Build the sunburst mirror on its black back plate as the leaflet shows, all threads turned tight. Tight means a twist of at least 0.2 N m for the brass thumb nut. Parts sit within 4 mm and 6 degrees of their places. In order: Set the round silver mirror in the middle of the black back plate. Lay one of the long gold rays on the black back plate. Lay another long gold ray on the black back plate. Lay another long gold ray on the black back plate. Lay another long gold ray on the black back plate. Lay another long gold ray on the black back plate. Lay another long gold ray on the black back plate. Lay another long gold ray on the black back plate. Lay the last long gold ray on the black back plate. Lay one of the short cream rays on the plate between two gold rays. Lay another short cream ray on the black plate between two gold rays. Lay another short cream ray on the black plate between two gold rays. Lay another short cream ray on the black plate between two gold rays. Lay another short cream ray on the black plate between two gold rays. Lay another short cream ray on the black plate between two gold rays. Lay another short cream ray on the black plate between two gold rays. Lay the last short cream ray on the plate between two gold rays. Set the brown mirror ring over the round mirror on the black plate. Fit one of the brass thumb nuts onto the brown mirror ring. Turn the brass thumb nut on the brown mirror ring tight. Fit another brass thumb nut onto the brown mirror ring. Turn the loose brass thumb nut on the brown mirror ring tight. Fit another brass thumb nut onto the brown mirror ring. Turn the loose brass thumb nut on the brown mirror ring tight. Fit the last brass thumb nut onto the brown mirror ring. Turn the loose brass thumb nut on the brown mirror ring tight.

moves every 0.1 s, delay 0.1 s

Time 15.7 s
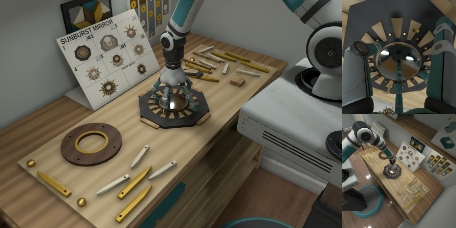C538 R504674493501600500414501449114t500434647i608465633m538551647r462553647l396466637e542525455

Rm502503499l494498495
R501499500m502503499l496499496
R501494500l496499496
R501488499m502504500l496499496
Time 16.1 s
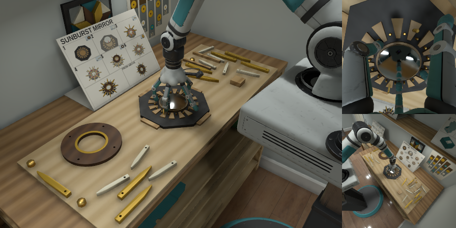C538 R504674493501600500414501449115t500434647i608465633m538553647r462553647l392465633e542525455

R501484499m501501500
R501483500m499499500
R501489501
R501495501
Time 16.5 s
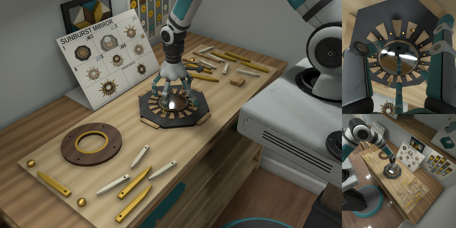C538 R504668493501600500414501449117t500434647i609465633m539554646r462553647l388464630e544521453

R501499500
hold
R500499498500499500500t500502500i504499496m499498500r501499500
R495494492t500505500m497495500r503496500
R488490485500498500500t500508500m495493500r505493500
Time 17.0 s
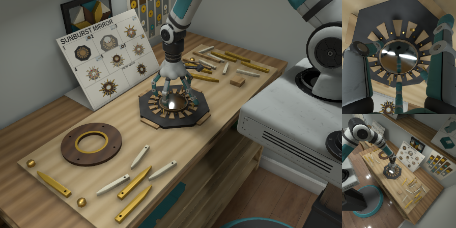C538 R504667493501600500414501449116t500434647i609465633m539553646r462553647l388464630e544520453

R479492475500497500500t500510500m494491500r506492500
R472495466500496500500t500508500m493491500r506491500
R468498462500495500500t500506500m493491500r507491500
R466499461500495501500t500507500m493491500r507491500
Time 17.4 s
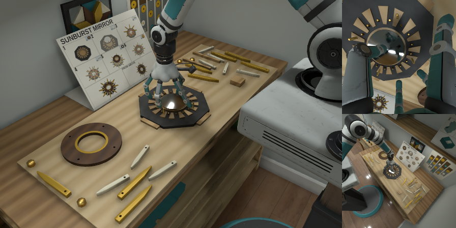C538 R496665485501600500416501446097t500444647i609465633m533545646r467546647l388464630e540518446

R467499461499495501500t500509500m493491500r507491500
R467499461499495501500t500510500m493490500r507490500
R467499461500496500500t500511500m493490500r507490500
R467499461500496500500t500511500m493491500r507490500
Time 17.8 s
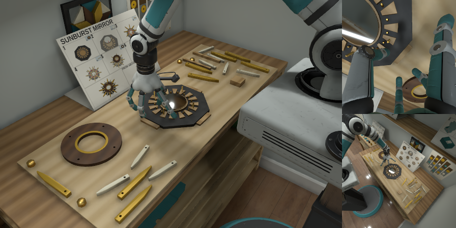C538 R479664465501600500421501439069t500455647i609465633m524533646r476533647l388464630e532519436

R467499461499495501500t500511500m493491500r507491500
R467499461499495501500t500511500m493491500r507491500
R467499461500495501500t500511500m497496500r504495499
R467499461500495501500t500505500m497496500r503495499
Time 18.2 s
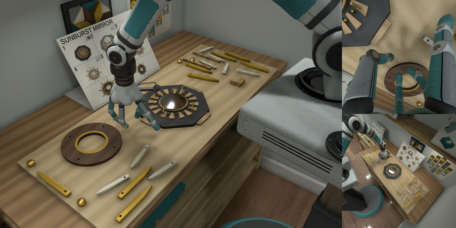C538 R464664448501600500425501434041t500469647i609465633m516522647r484522647l388464630e525523426

R467498461499496501500t500505500m498497500
R467499461499496500500t500503499m498497499r502497499
R467499461500495500500t500509496i502499498m496494496r504494497l503501503
R467499461500495501500t500501500i504499496m500499500r500501500l499500500
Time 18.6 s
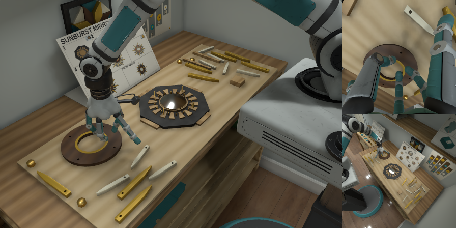C538 R449664430501600500430501429029t500477647i609465633m513518647r487517646l388464630e519529417

R467498461499495501500t500503499i503499497m498497499r501498499l501500501
R467499461499495501500t500506498i499500500m497495498r503496498l506502505
R467500461500496501500t500498501i502499498m501502501r499502501l499500499
R467501461500496500500t500496502i505498495
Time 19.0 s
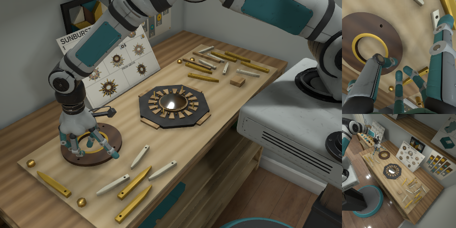C538 R433664413500600500436500424019t500483644i607465634m510514645r490514645l390464632e513538408

R468505463500495500500i508497493r497504502
R471509466499495501500l498499498
R480514475499497501500i504499496
R489516485500498501500
